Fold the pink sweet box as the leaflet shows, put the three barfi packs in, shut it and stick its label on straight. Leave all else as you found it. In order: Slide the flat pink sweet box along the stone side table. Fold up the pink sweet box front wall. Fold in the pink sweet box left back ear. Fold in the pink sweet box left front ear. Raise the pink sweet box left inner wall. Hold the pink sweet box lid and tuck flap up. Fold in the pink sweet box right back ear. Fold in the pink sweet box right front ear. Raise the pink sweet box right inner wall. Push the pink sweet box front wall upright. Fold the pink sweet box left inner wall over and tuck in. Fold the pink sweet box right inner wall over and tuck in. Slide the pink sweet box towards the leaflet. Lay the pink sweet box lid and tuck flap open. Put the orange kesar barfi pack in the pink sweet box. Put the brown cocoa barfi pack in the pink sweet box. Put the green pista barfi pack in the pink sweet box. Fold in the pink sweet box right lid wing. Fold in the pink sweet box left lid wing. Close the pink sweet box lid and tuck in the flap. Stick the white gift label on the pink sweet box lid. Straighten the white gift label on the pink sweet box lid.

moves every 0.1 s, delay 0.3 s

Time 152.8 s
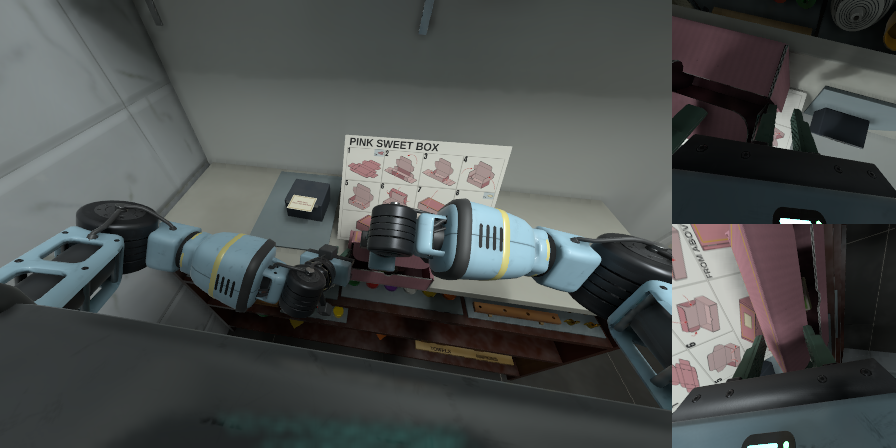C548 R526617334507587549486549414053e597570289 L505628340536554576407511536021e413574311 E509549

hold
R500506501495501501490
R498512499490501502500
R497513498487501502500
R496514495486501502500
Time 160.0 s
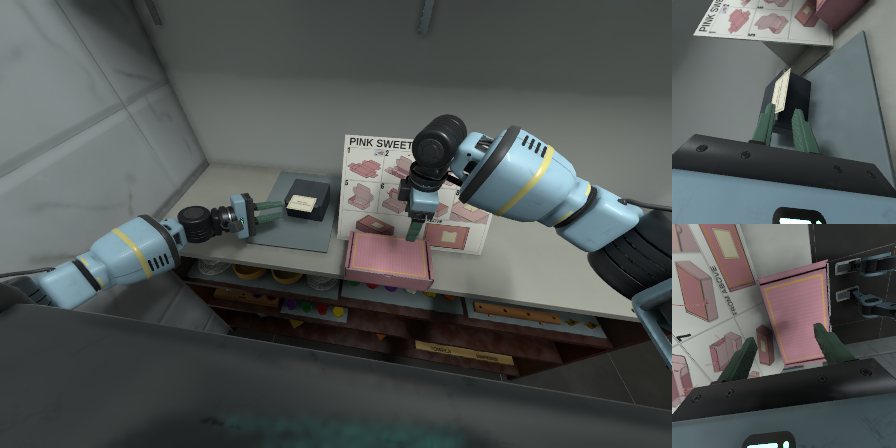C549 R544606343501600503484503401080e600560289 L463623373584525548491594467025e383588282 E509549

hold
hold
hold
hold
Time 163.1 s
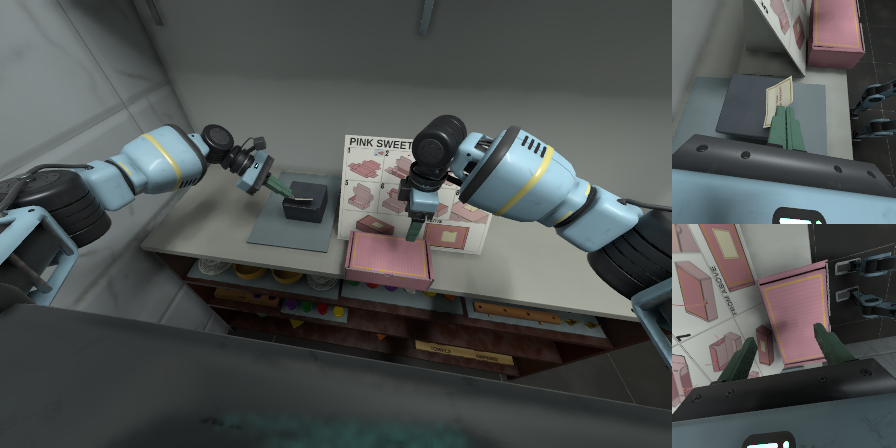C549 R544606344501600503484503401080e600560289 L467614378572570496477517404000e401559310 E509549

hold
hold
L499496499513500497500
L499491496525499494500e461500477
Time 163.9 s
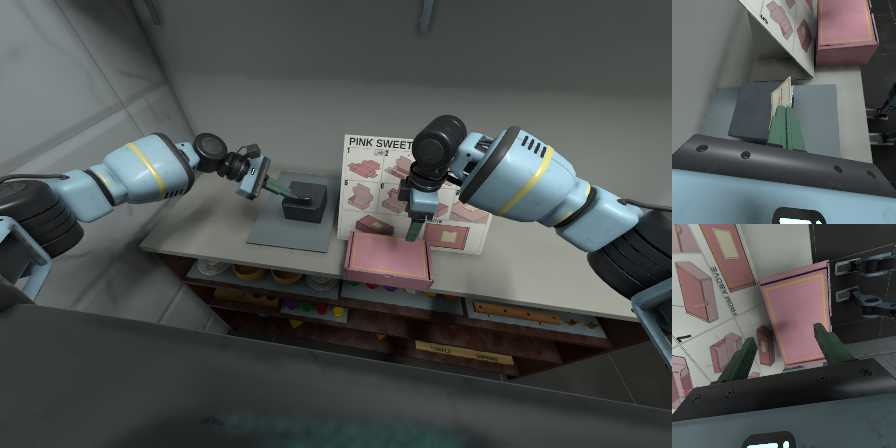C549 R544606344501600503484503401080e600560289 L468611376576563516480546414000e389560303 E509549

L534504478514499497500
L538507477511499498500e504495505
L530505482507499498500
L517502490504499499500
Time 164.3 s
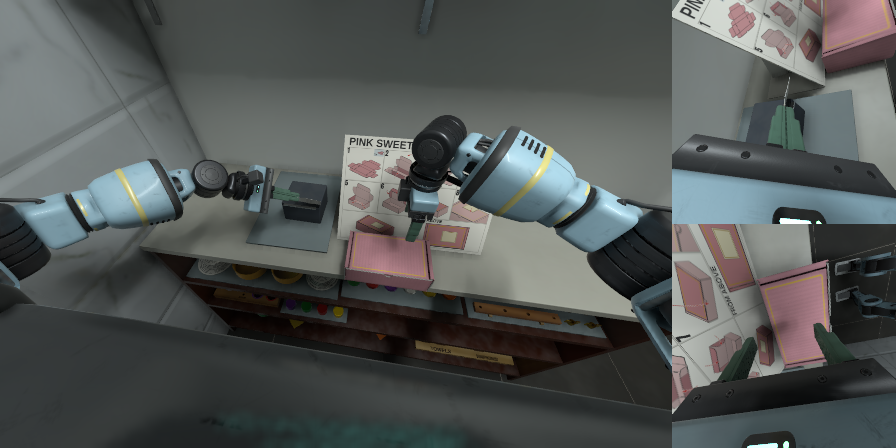C549 R544606344501600503484503401080e600560289 L478611369579551533484570431000e383563297 E509549

L510502494
L509502495502500499500
L510503494502500499500e504501503
L511502493502500500500e503507501
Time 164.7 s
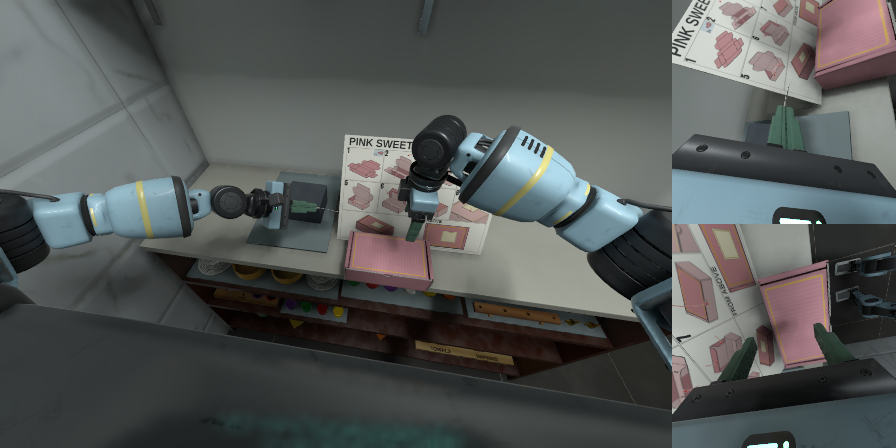C549 R544606344501600503484503401080e600560289 L487613363580547538486576436000e386558300 E509549

L511502493502500500500e502513498
L510502493502500499500e501520495
L512502493503500499500e502527492
L520505488504499499500e506540489
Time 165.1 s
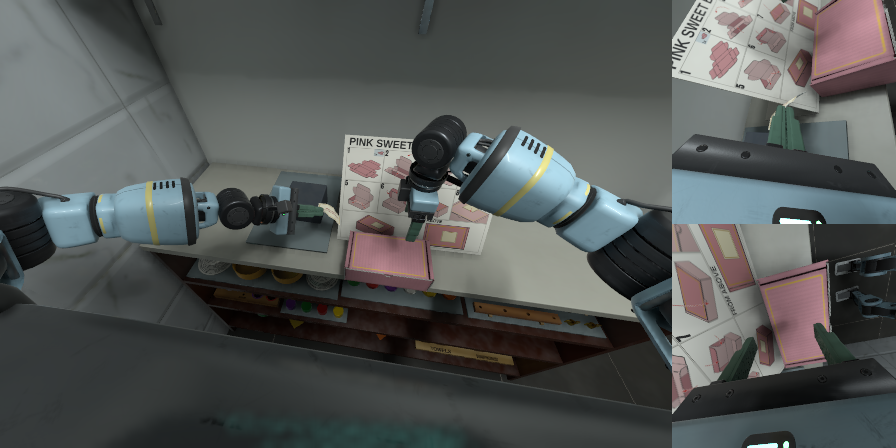C549 R544606344501600503484503401080e600560289 L492614360580545539486578439000e387561301 E509549

L527505484506499499500
L531507482507499499500
L536506479509499498500
L542508475510498498500
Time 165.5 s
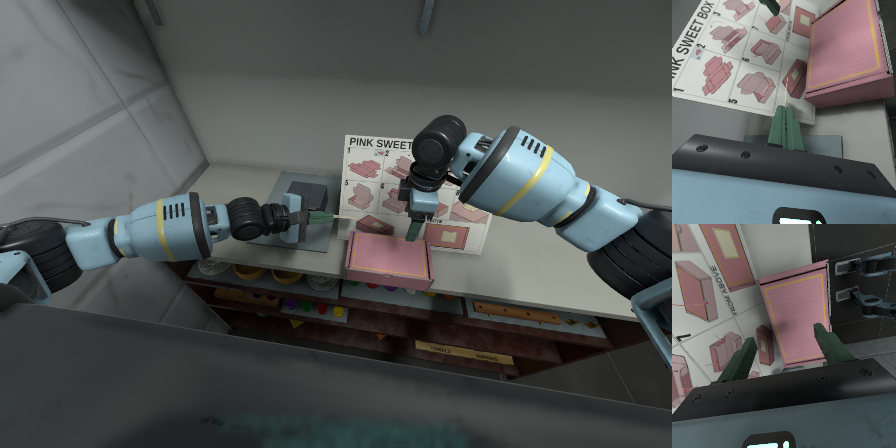C549 R544606344501600503484503401080e600560289 L501616355581541542488582443000e390577297 E509549

L543508474510498498500
L544508474511498498500e539546475
L545508473511499498500
L538507476509499498500
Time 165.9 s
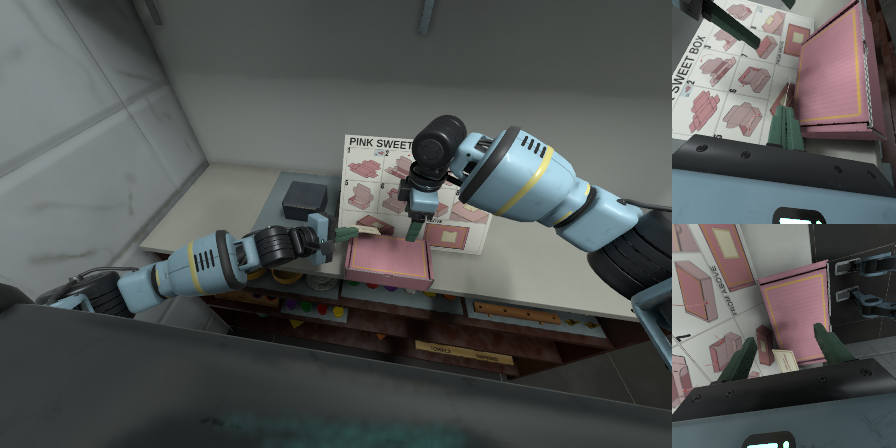C549 R544606344501600503484503401080e600560289 L518619345581533549491589455000e403600288 E509549

L521504487505499499500
L506502496
hold
hold
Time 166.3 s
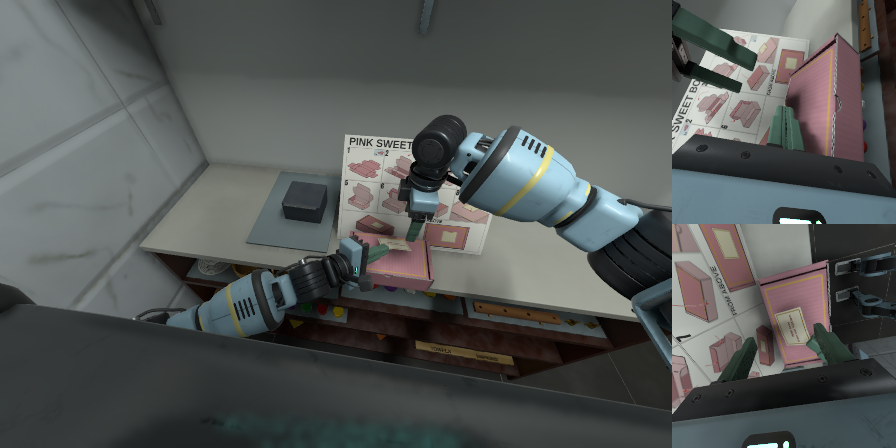C549 R544606344501600503484503401080e599560289 L533621335581524554495594466000e418614277 E509549

hold
hold
hold
L499500497500504497500
L499499494500508495500
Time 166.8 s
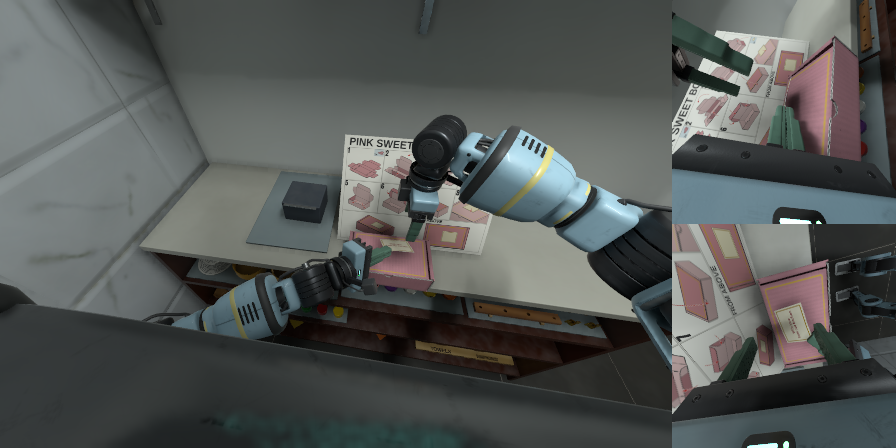C549 R544606344501600503484503401080e600560289 L533621335581524554494594466000e418614277 E509549

L498499494501510494500
L498499495501509494500
L498500496500506496500
hold
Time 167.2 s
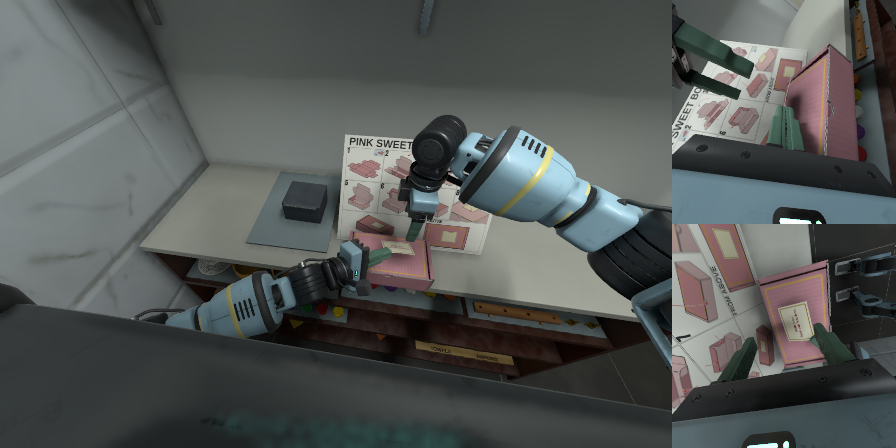C549 R544606344501600503484503401080e600560289 L533621333587519546497594467000e414611280 E509549

L500500500
hold
hold
hold
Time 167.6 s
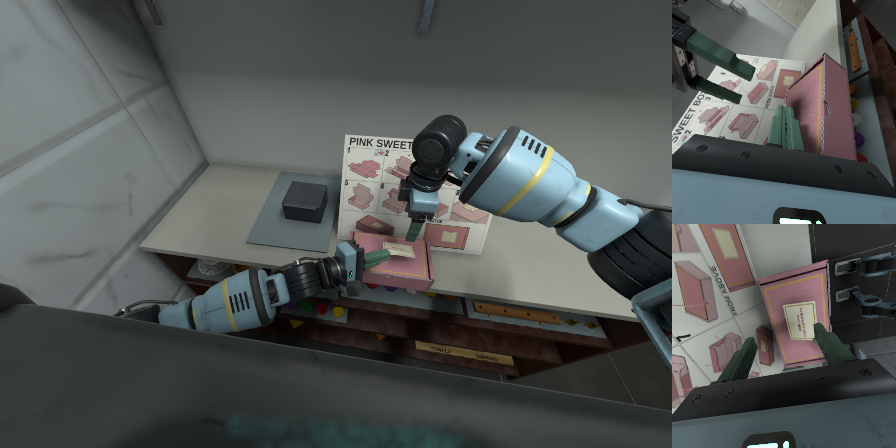C549 R544606344501600503484503401080e600560289 L532621332590515541499594467000e412609282 E509549

hold
hold
L500499500
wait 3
R498508501501499500460 L500503501
R497517501501499500460 L500505501500499499500
R496521501500500500460 L500506501
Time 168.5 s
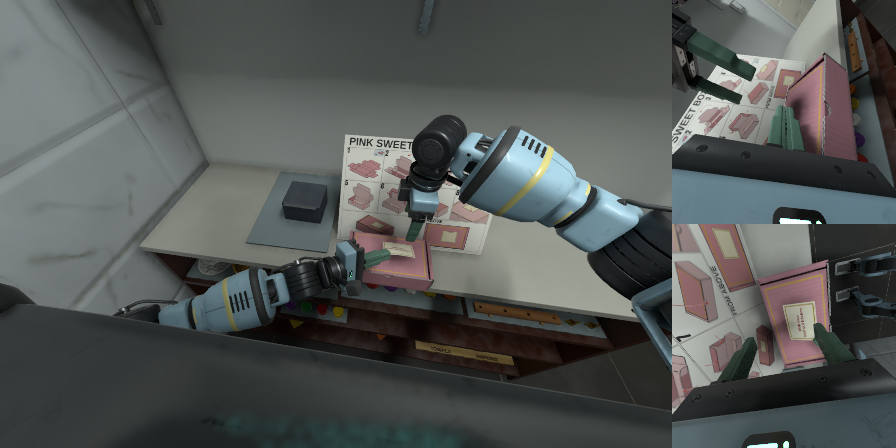C549 R544606344501600503484503401080e600560289 L532621332590515541499594467000e412609282 E509549

R496520502500500500460 L500505501
R496519502500500500460
R497519501500500500468
R496520501
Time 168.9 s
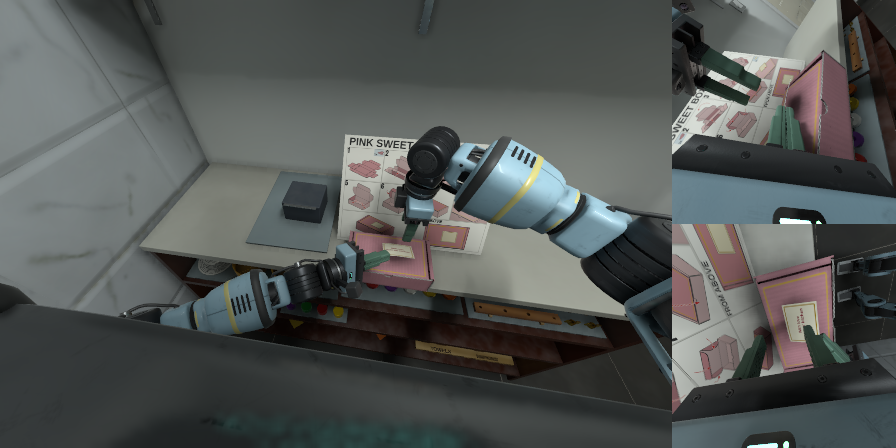C549 R542613344501600503484503401039e598564289 L532623333590515542500595467000e412610280 E509549

R496519502e496505500
R498514501
R500508501
R500507500
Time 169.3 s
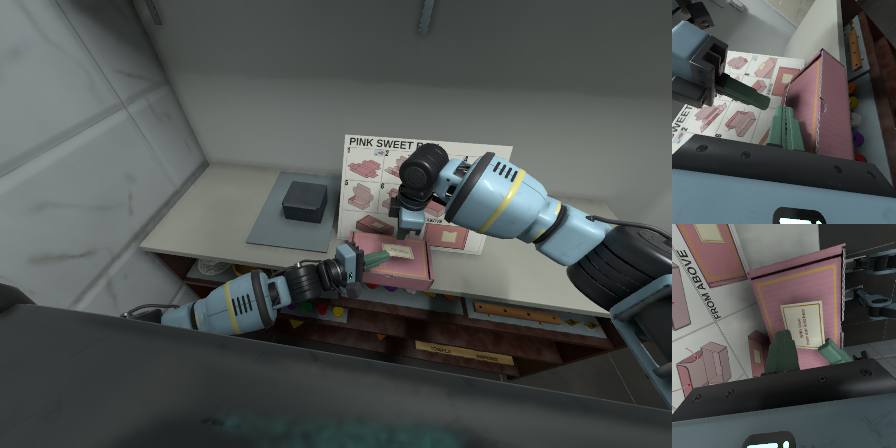C549 R541622345501600503485503401000e596568289 L532623333590515542500594467000e412611280 E509549

R500507500
R500506500
R500506500
hold
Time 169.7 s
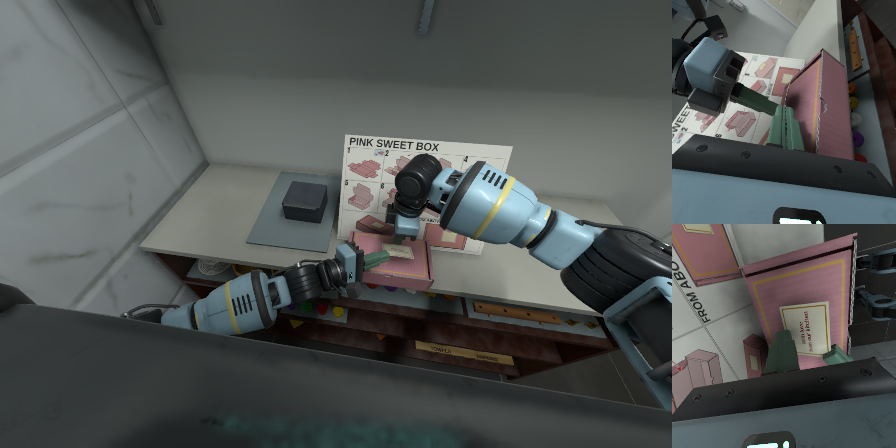C549 R541626345501600503485503401000e596569289 L532623333590515542500594467000e412611280 E509549

hold
hold
hold
hold
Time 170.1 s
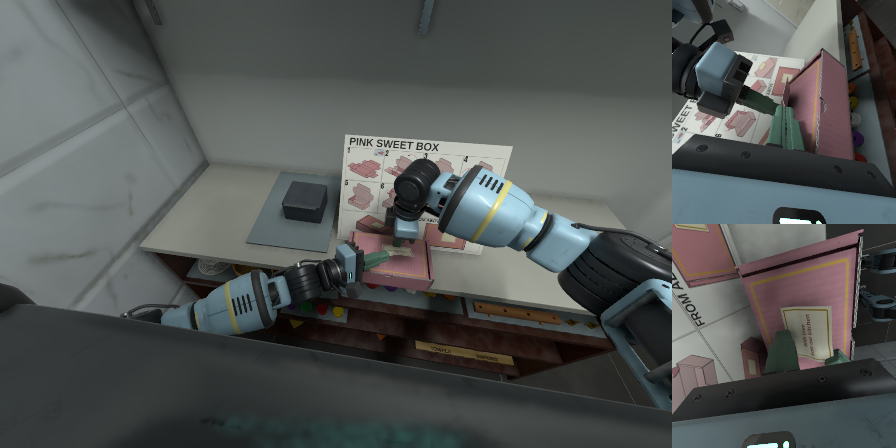C549 R541628345501600503485503401000e595570289 L532623333590515542500594467000e412611280 E509549

R500501500 L501500500500500500514
hold
R500503500
R500504500
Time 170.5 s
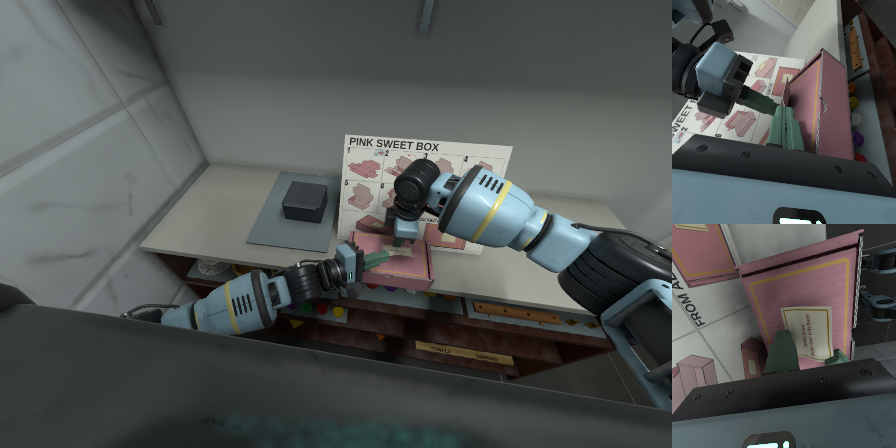C549 R541628345501600503485504401000e595570289 L532623333590515542500594467000e413611280 E509549

R500504500
L498500499
L493499497
L487498495
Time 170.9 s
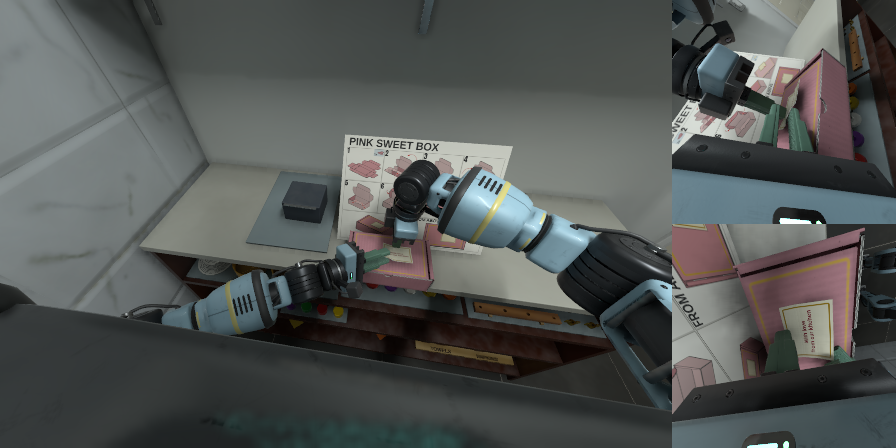C549 R540629345501600504485504401000e595570289 L533623333590515542500594467014e413611280 E509549

L484496493
L483495493
L482492492
L482490492
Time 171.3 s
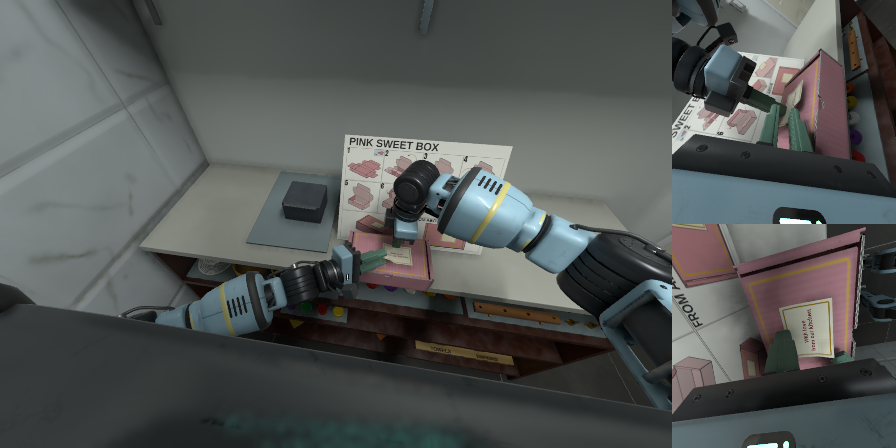C549 R540629345501600503485504401000e595570289 L528623331590515542500594467014e408610278 E509549

L489493495
hold
hold
hold
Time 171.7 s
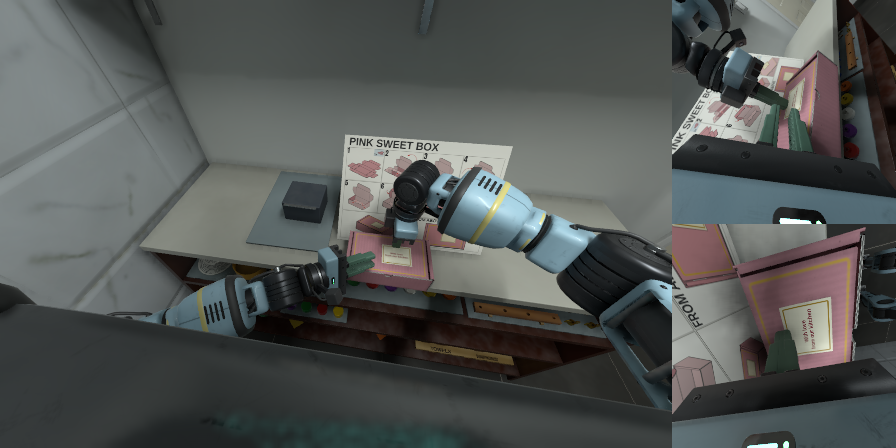C549 R541629345501600504485504401000e595570289 L521619327589515542500595467014e401608276 E509549

hold
R500497500 L494491498
R502492497 L488482495
R510493483 L486478493e483488501
R517500470 L487479493e484487501
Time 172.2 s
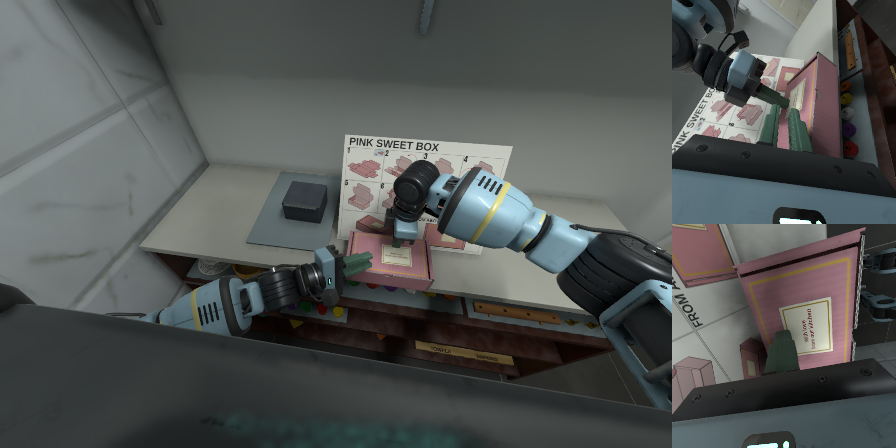C549 R540629345501600503485503401000e595570289 L521618327590515542500594467014e399607275 E509549

R513508477 L488480493e485488500
R505511492 L488480494e486489499
R500509499 L491489497e491494500
R499503501 Le497498500
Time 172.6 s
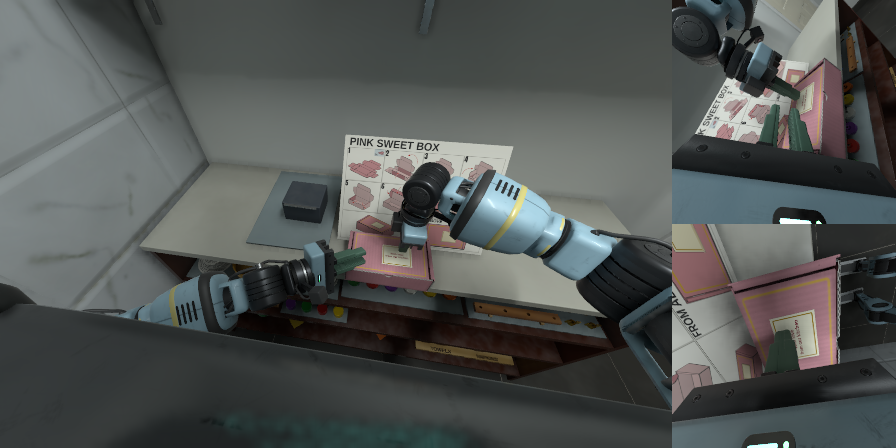C549 R545627337501600504484504401000e604571284 L515609325590515542500594467014e392602276 E509549

R499499501
R497494501 L501499501
R487493502
R478497503
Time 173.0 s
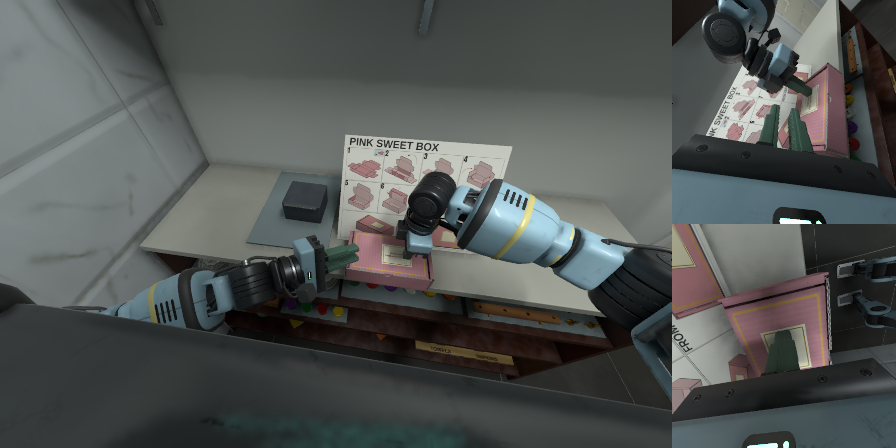C549 R546629336501600504484504401000e604571284 L512605323590515542500594467014e390601276 E509549

R484505503
R495510501
R500508500
hold
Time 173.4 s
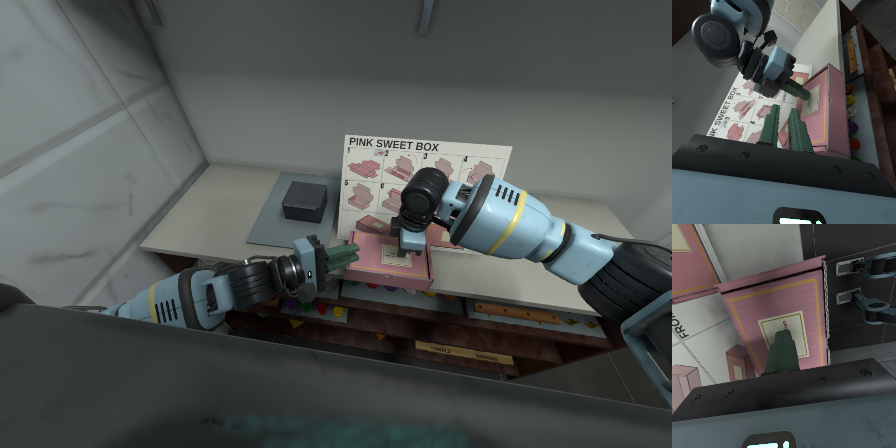C549 R540627337501600503485504401000e599571286 L512605323590515542500595467014e390601276 E509549

R501499500
R499494500
R488493502
R479497503
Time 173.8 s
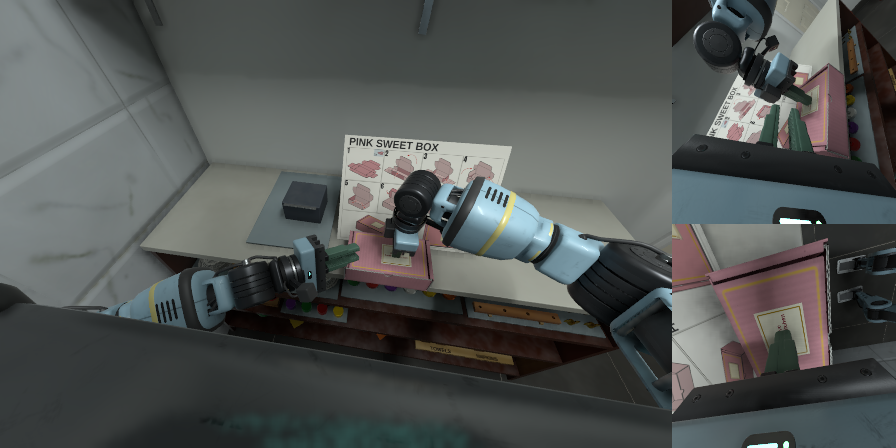C549 R539629338500600504485504401000e599572286 L512605323590515542500594467014e390601276 E509549

R484505502
R495510501
R500508500
hold
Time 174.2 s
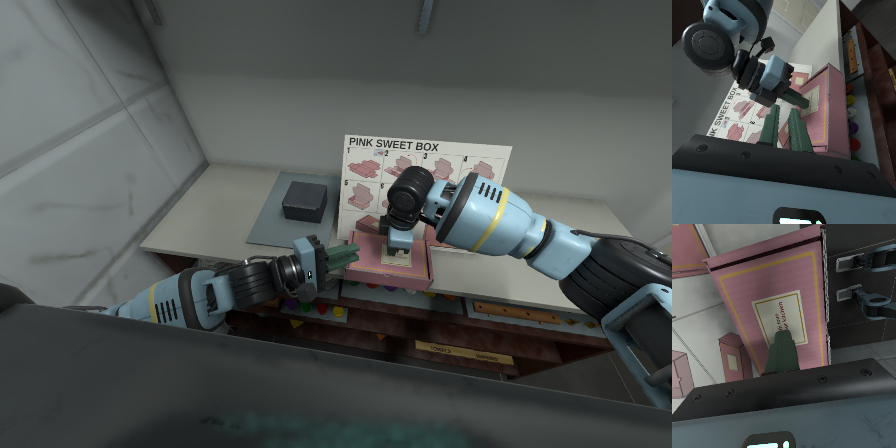C549 R534627338501600503485504401000e594572289 L512605323590515542500595467014e390601276 E509549

R501499500
R501494500
R500493500
R500496500
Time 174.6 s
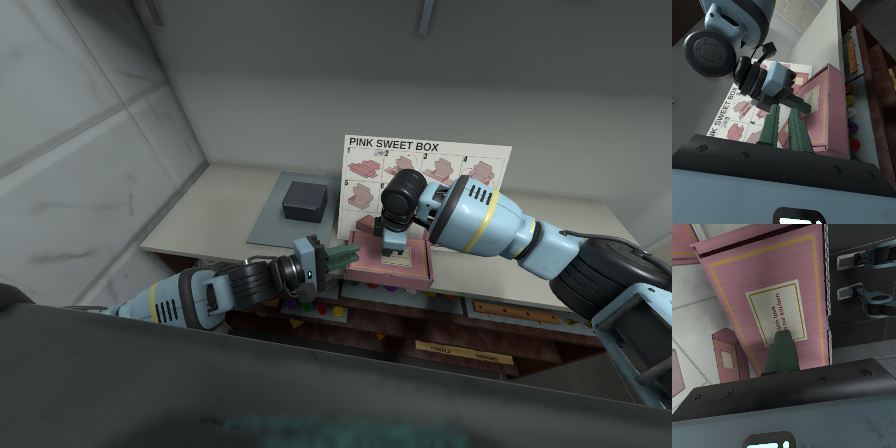C549 R533629338500600504485504401000e594572289 L512605323590515542500594467014e390601276 E509549

hold
hold
R500500500500500500529
hold
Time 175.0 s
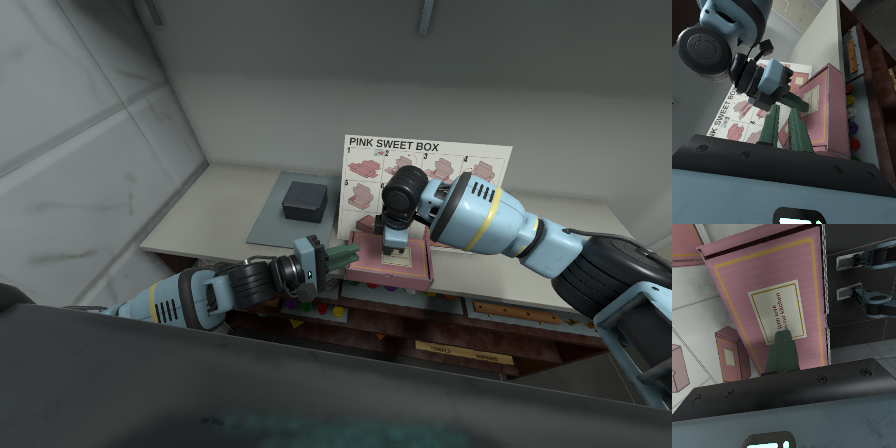C549 R533627338501600504485504401000e594571289 L512605323590515542500595467014e390601276 E509549

hold
hold
R500501500
R500506500
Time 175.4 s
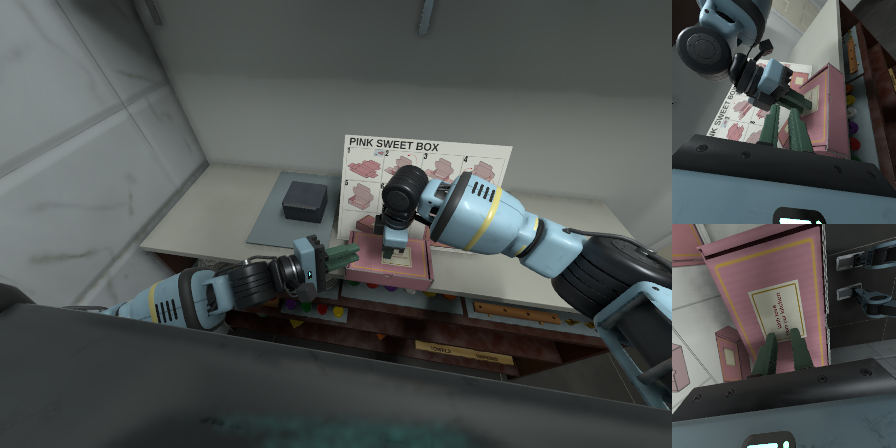C549 R533627338501600504485504401029e594571289 L512605323590515542500595467014e390601276 E509549

R500511500
R500509500
R500504500
R500499500
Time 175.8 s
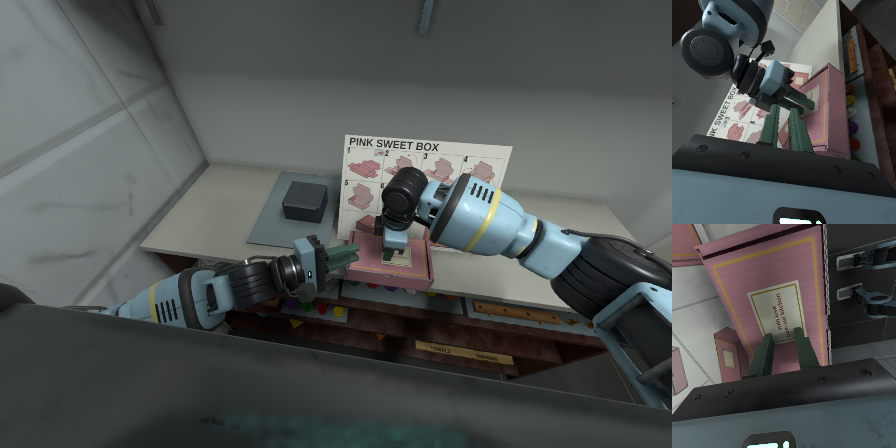C549 R533629338501600504484504401029e594572288 L512605323590515542500595467014e390601276 E509549

R502494500
R512493498e511493498
R521497496
R516506497
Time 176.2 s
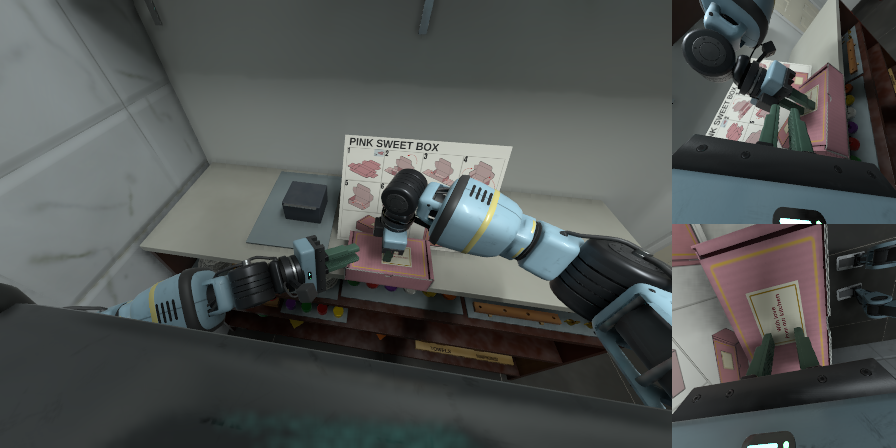C549 R534628338501600503485503401029e594572288 L512605323590515542500594467014e390601275 E509549

R505510499
R500508500
R500504500
R500499500
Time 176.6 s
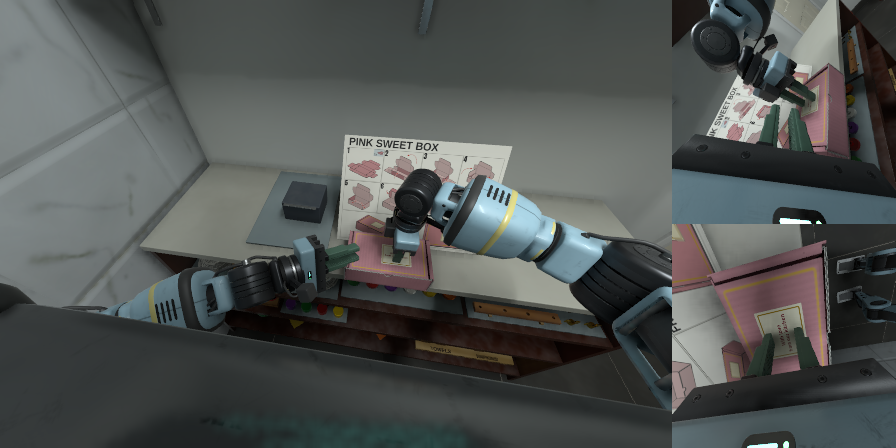C549 R539629337500600504484504401029e599571286 L512605323590515542500595467014e390601276 E509549

R501494500
R511493499
R520497497
R516506497
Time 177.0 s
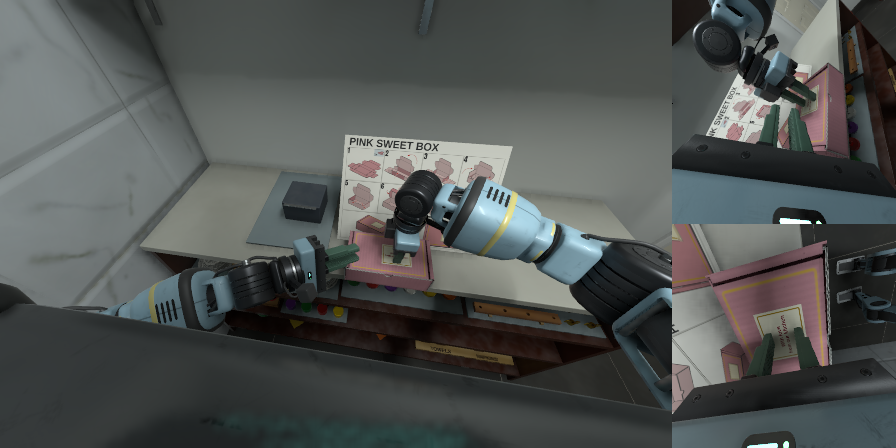C549 R540628337501600503485503401029e599571286 L512605323590515542500594467014e390601275 E509549

R506511499
R501508500
R500504500
R500499500
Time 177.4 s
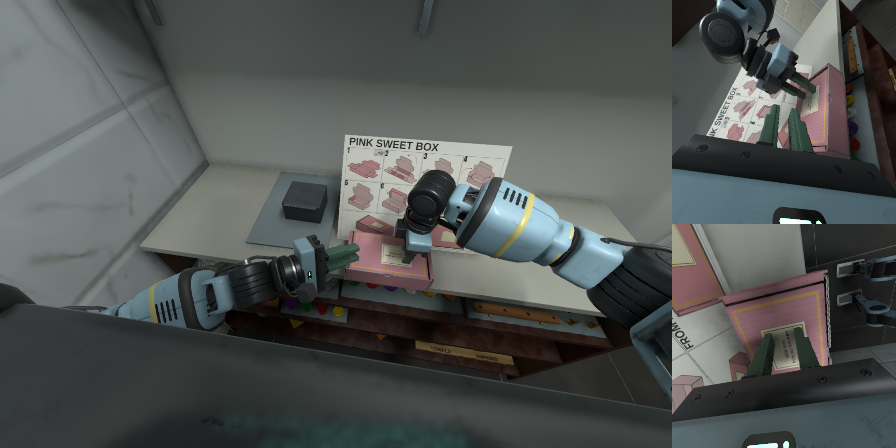C549 R545629336500600504484504401029e603571284 L512605323590515542500595467014e390601276 E509549

R500494500
R499493501
hold
hold
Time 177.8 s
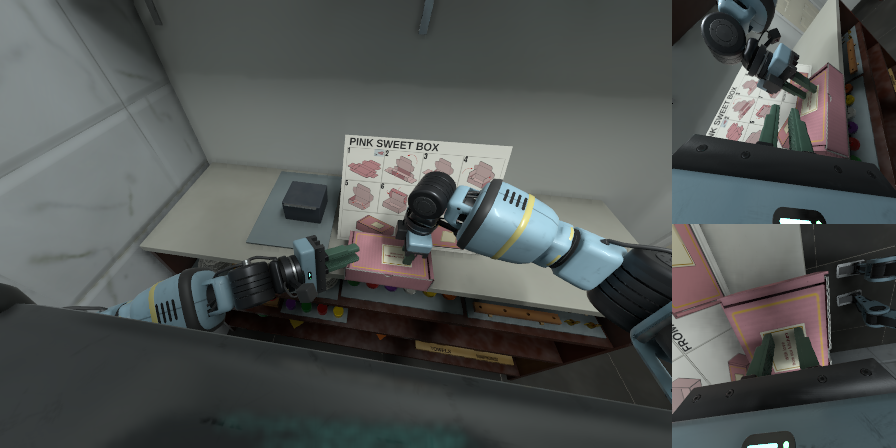C549 R546629336501600503485503401029e604571283 L512605323590515542500594467014e390601275 E509549

hold
R500484500500500500540 L500501500500500500526
R501467498501501500540
R502459494504506500540
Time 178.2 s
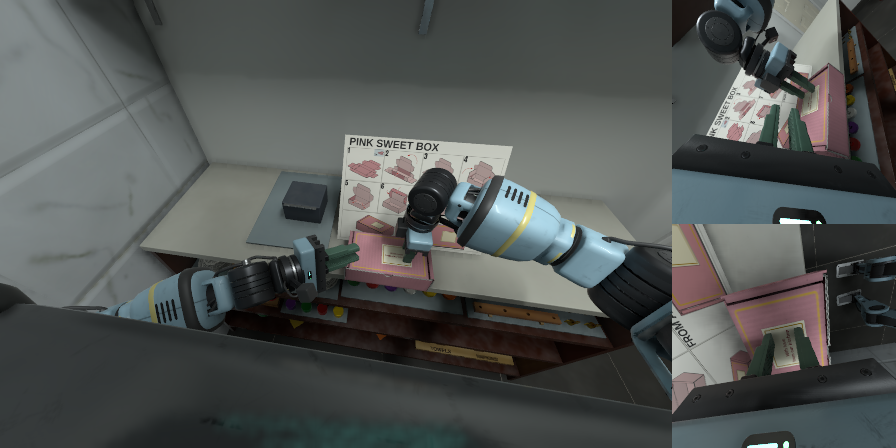C549 R545627336501600504484504401029e604571284 L512605323590515542500595467014e390601276 E509549

R504462489506511500529e515483496
R506461484510515501500
R507464482512518501500
R505478488508512500500 L500499500
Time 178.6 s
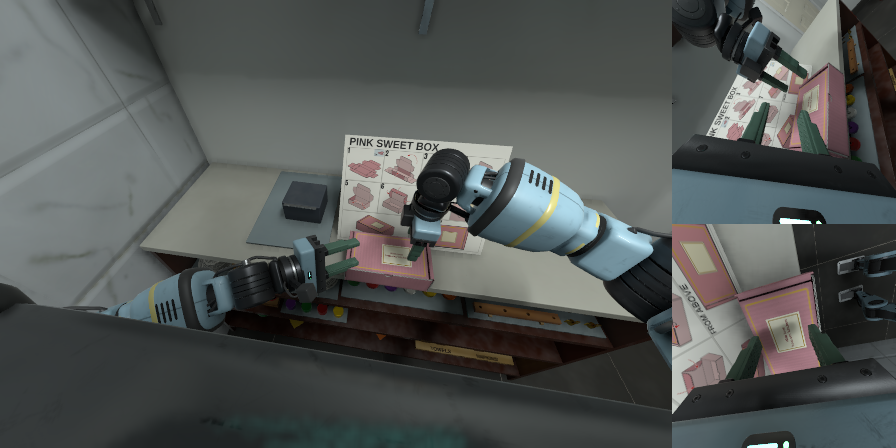C549 R546613334501600508478508403073e606566284 L512605323590515542500595467040e390601275 E509549

R502493496503504500500
hold
hold
hold
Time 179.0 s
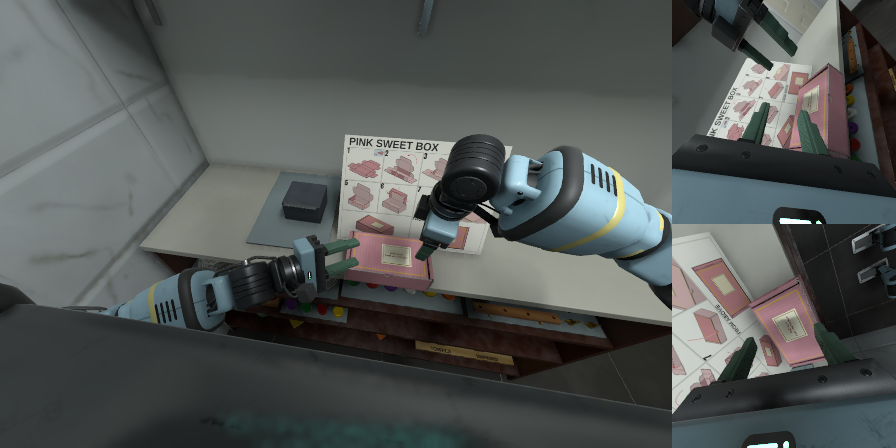C549 R548601328503598521460521411080e614561280 L512605323590515542500595467040e390601276 E509549

hold
hold
hold
hold
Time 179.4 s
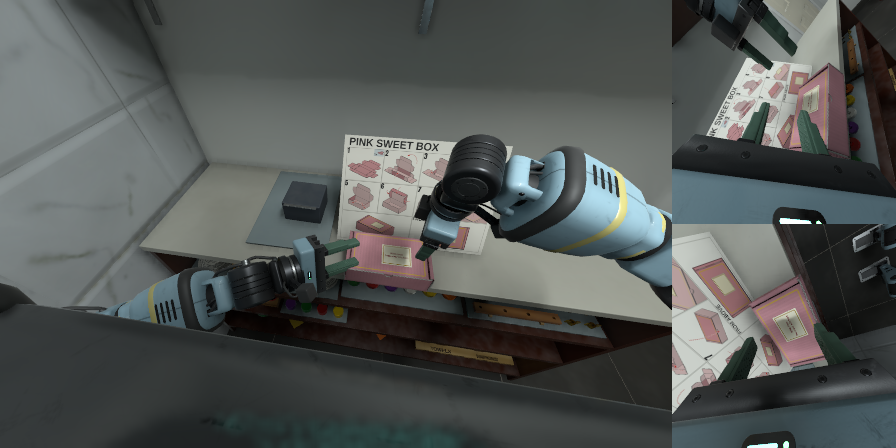C549 R548601328503598521460521411080e614561280 L512605323590515542500595467040e390601275 E509549

hold
hold
hold
hold
